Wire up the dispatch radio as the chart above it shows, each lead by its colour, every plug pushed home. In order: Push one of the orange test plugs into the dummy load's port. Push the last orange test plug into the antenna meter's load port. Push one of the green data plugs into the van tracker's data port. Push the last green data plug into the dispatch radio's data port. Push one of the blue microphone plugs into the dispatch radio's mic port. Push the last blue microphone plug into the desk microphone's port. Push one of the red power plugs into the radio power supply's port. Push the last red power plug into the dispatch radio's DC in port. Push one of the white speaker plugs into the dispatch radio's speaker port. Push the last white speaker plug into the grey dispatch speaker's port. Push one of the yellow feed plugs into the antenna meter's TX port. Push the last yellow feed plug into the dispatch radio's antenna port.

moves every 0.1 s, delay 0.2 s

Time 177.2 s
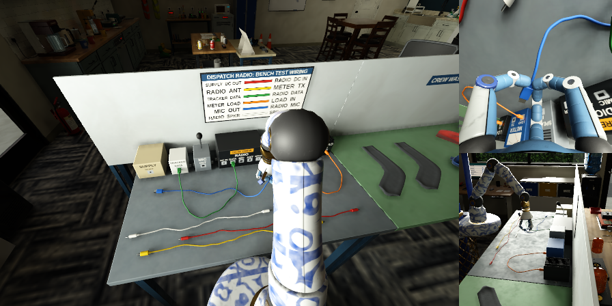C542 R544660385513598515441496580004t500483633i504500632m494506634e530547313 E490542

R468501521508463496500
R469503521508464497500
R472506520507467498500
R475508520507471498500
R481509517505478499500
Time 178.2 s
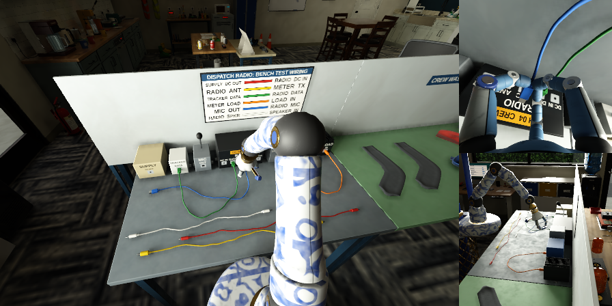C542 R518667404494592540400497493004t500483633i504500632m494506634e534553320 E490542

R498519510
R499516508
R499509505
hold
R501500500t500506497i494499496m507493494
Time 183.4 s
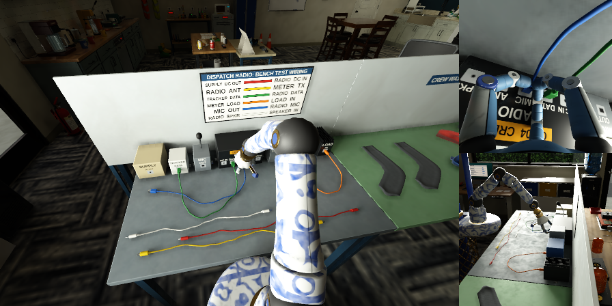C542 R515673415489589544401492492002t500483633i504499632m497506633e536561329 E490542

hold
Rm515488485
R499500500t500511493i488496490m511490488
Rt500503497i500503497m499497495
Rt500496500i512510500m487504499
R500500499t500494501i515512502m485505500
R499499498t500494501i515511503m484506501
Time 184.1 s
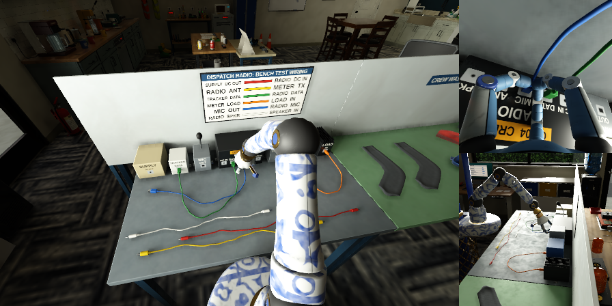C542 R515673415489589544401492491003t500483632i504500631m496507633e537561329 E490542

R499498498i508505501m484505502
R499498498t500499499i503501500m486503501
R499497497m489502501
R499495496t500501500m492501501
R499489495i499500500m496501501
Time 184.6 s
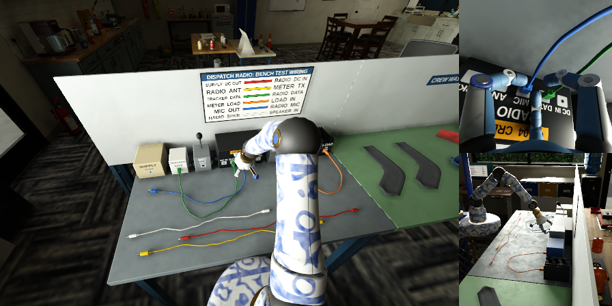C542 R515673413488589545401492491030t500477633i520511632m480512632e537560328 E490542

R500484493t500497500i502502500m496502500
R501483488496500499500t500497500m502500500
R503485483492500498500m504500500
R505483476487501497500m505499500
R505479471484501496500
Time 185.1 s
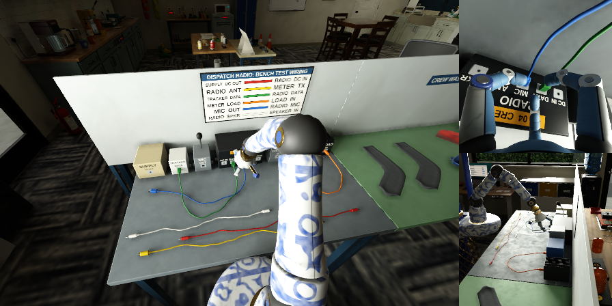C542 R515667410489590543401492491036t500475632i521512632m473514632e537556324 E490542

R504480472484501497500
R504484477487500497500
R503491487492500498500
hold
R500500500
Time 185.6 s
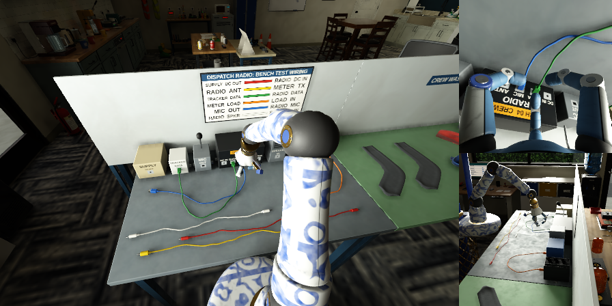C542 R518659397494597523400496494035t500475632i522513632m478513632e538551318 E490542

hold
hold
B500506500
B500517499
B500530499
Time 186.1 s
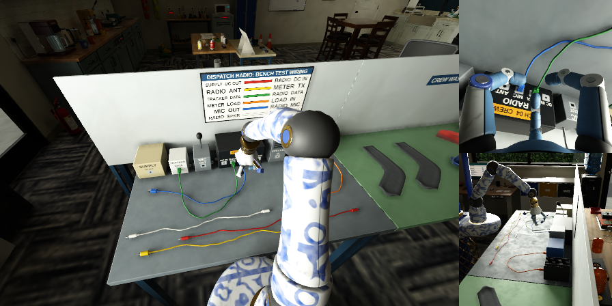C542 R518657395496598519400497494035t500475632i522513632m478513632e538551317 E490542

R498500499500500500500 B500539498
B501545498
R500499500 B501548498
B501547499
B500542499
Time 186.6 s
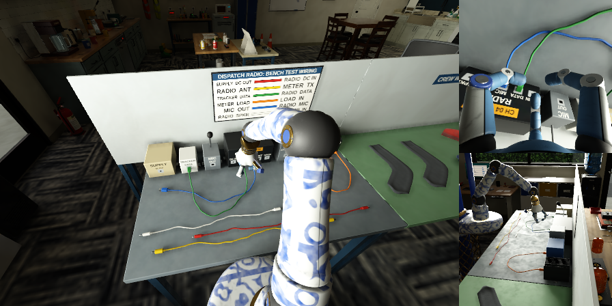C542 R518657395495598518400497494035t500475632i522513632m478513632e535551317 E490542

R501500500 B500534498
B500523499
B500510500
hold
hold
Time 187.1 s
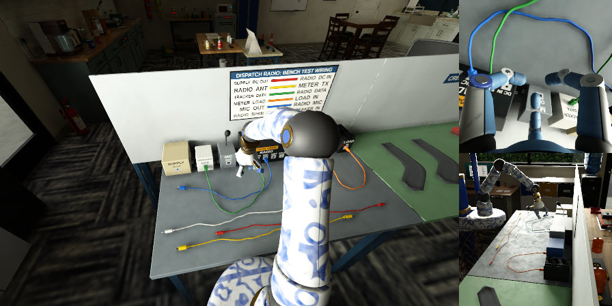C542 R518657395496598519400497494035t500475632i522513632m478513632e538550318 E490542

R490499499499494500500 B500501500
R477499498499487499500
R463498497498478498500
R452498495497471498500
R444498495497466497500
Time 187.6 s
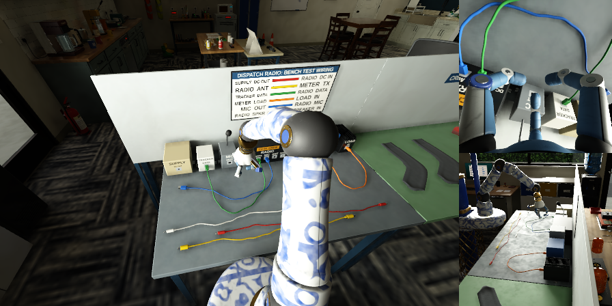C542 R514657395495598517401497485035t500475632i522513632m478513632e537551318 E490542

R439500494497463497500
R437503494497462497500
R438507494497462497500
R438511495498463496500
R439515494498464496500
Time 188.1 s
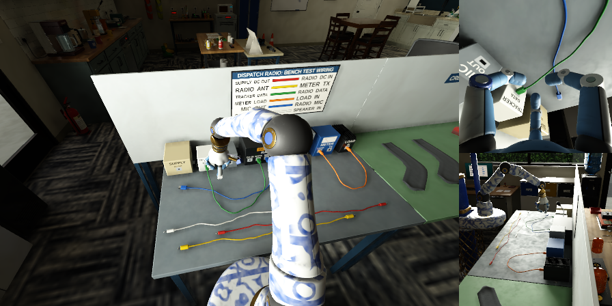C542 R485657391493599507427500431035t500475632i522513632m478513632e529558325 E490542

R442518494499466496500
R448520495500469497500
R460521496500476498500
R474522498500484498500
R488522499500492499500
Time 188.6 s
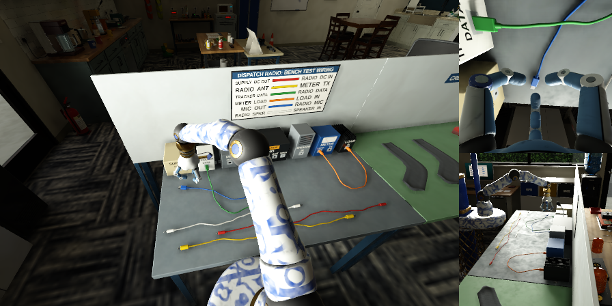C542 R455665387498600500482500402035t500475632i522513632m478513632e512574335 E490542

R496520500
R500512500
hold
hold
hold
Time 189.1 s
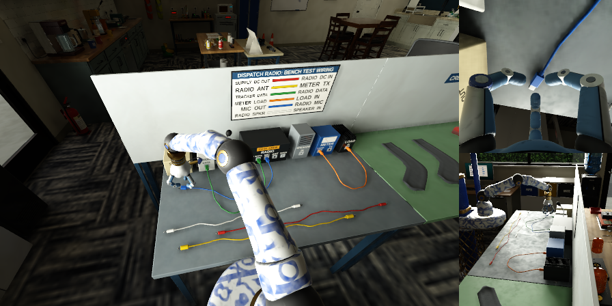C542 R448675386500600499498499400035t500475632i522513632m478513632e505583337 E490542

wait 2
R501500499
R502501498
R504502497
R504503496
R504502496
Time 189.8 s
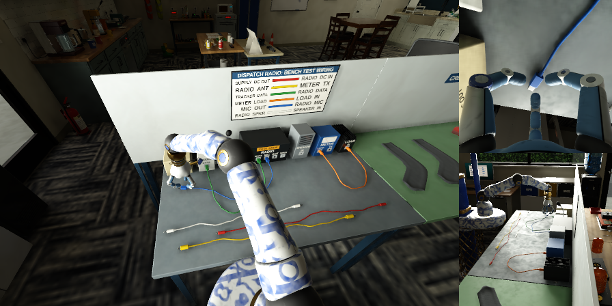C542 R448676386500600500497500400035t500475632i522513632m478513632e505582337 E490542

R504502496
R504502497
R504503496
R504503496
R504503497
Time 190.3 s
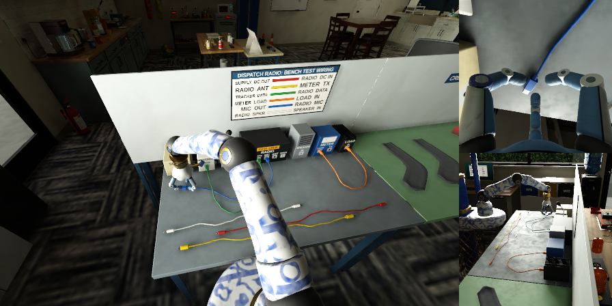C542 R450677384500600500497500400035t500475632i522513632m478513632e507580337 E490542

R502504499
R500505500
R500506500
R500506500
R500506500
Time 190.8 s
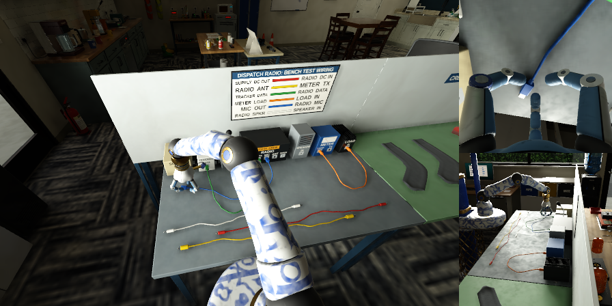C542 R451679383500600500497500400035t500475632i522513632m478513632e508580337 E490542

R500505500
R500505500
R500506500
R500499500
Ri500500501
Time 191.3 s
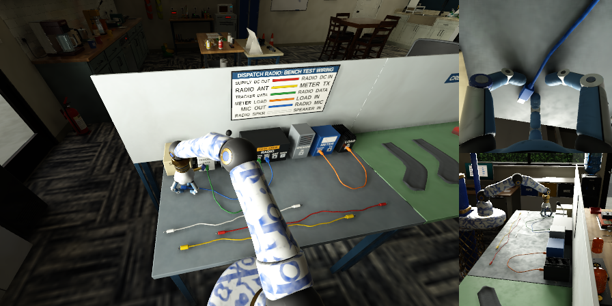C542 R451682383500600500497500400034t500475632i522513632m478513632e507582338 E490542

hold
hold
hold
hold
R501500501
Rt500503500i498499500m502499500
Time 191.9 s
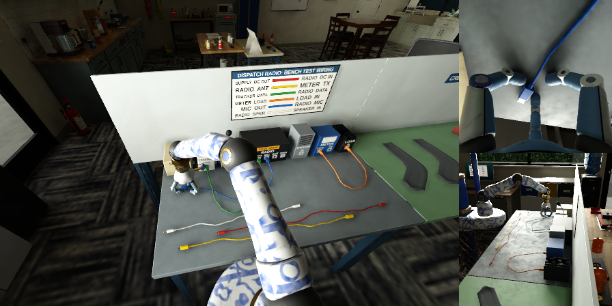C542 R451682383500600500497500400034t500475632i522513632m478513632e508581337 E490542

R500500501t500505500i496497500m504498500
R500499501
Rt500503500i496498500m504498500
Rt500503500i496498500m504497500
Rt500503500i496498500m504497500
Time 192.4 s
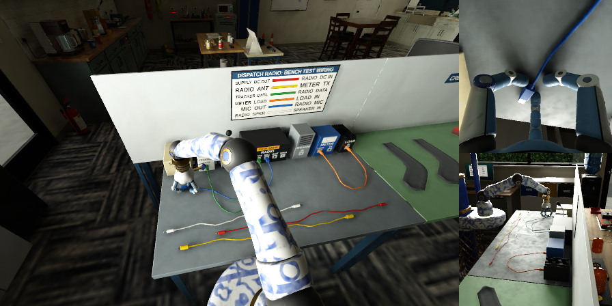C542 R452682384500600500497500400026t500479632i518510632m481511632e508582338 E490542

Rt500503500i496498500m504497500
Rt500499500i496498500m501500500
Ri496497500m499500500
Ri496497500
Ri496497500
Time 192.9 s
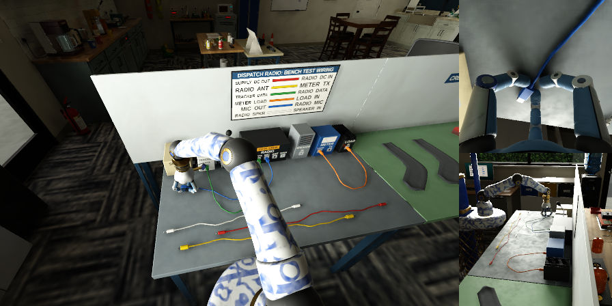C542 R452681384500600500497500400018t500481633i513508633m485509633e508582338 E490542

Ri496498500
Ri495498500
Ri495498500
Rt500502500i498499499m503499499
Rt500506497i495497495m507496495
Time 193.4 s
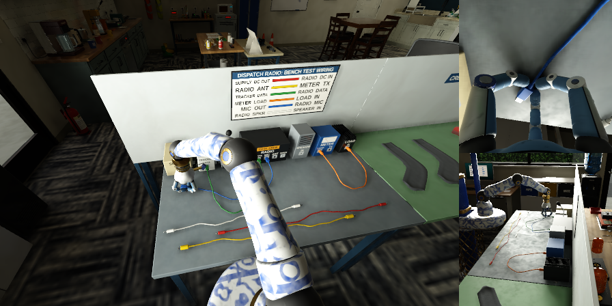C542 R452682384500600500497500400015t500480633i507504633m484509633e508582338 E490542

Rt500505500i496497500m505498500
Rt500505500i497498501m503498501
Rt500499501i498498502m497501502
Rt500503499i497498498m503498499
Rt500507496i493495494m508495495
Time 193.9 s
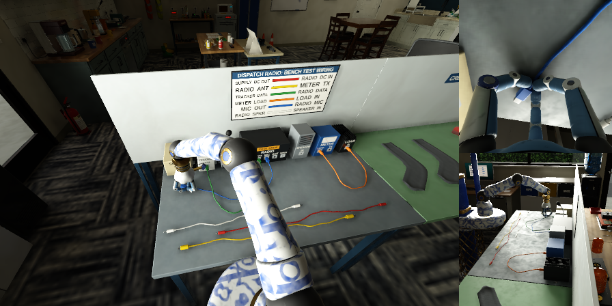C542 R452681384500600500497500400006t500485633i503502633m488507633e508582338 E490542

Rt500510494i489494490m512493492
Rt500510494m511493492
Rt500507497i493495494m506496496
Rt500504498i496497497m502498498
Rm503498498
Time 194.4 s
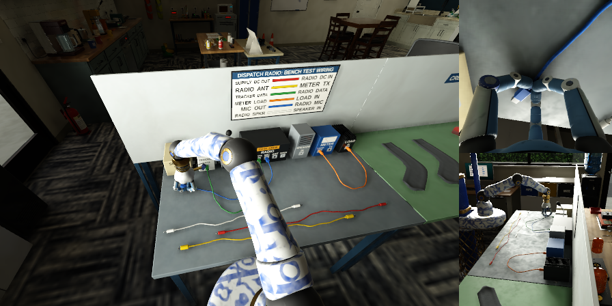C542 R452681384500600500497500400001t500486632i501502632m491506631e508582338 E490542

Rm503497498
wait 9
R500491500
R500480500501500500500
R503468500501501500500
R509462501501505500500
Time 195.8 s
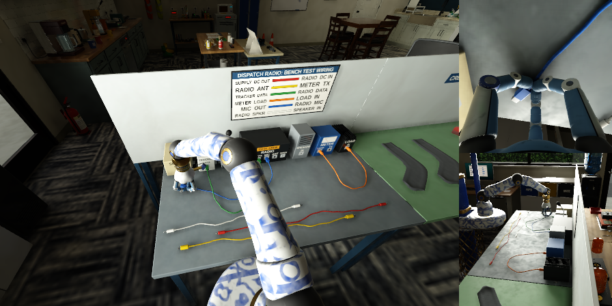C542 R452681384500600500497500400002t500486633i501502633m490507632e508581337 E490542

R522467504501513501500
R535477506502521502500
R547487509502527502500
R554493511503532502500
R557497512503534502500
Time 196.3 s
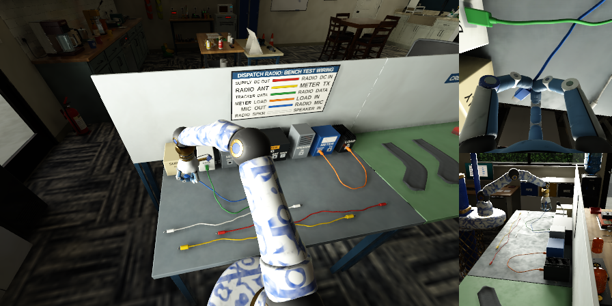C542 R458666385499600502485502401002t500486633i501502633m490506632e515569332 E490542

R558498511503535502500
R556499511503534502500
R553501512504532502500
R542504512503525501500
R530506511502518501500
